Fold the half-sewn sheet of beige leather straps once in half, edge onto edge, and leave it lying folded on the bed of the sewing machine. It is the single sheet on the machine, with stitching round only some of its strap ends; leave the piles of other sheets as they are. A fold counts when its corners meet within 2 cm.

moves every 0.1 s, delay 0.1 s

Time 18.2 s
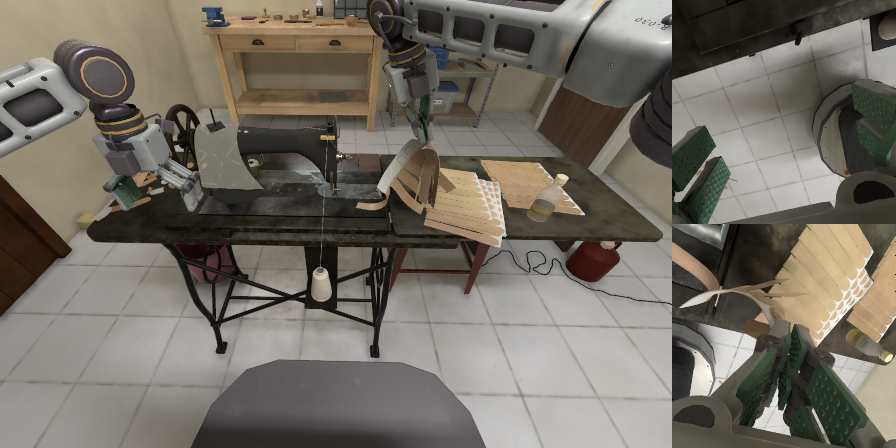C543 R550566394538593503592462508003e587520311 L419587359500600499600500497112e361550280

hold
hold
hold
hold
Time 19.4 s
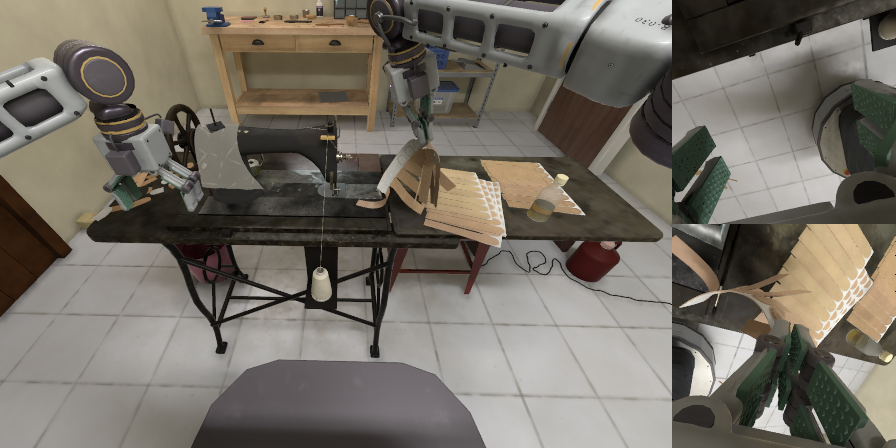C543 R550566394537593503592462508003e587520310 L419587359500600499600500497112e361550280

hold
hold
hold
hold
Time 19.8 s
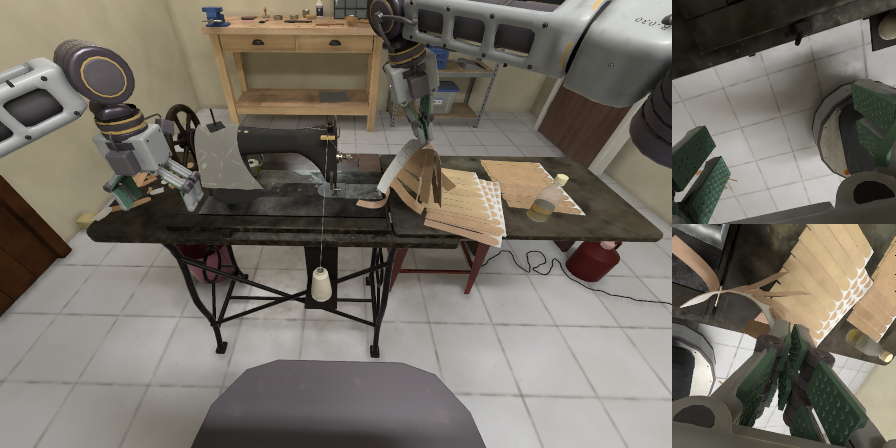C543 R550566394537593503592462508003e587520310 L419587359500600499600500497112e361550280

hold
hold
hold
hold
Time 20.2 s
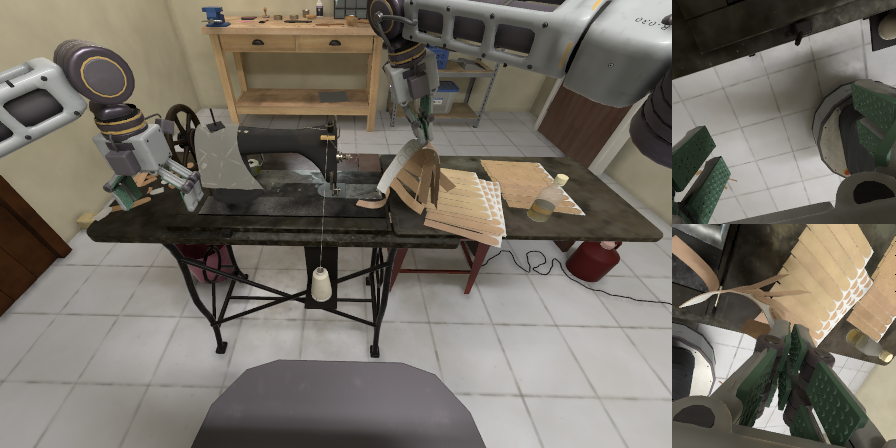C543 R550566394537593503592462508003e587520310 L419587359500600499600500497112e361550280

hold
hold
R502497498500501501500
R504491499502507502500
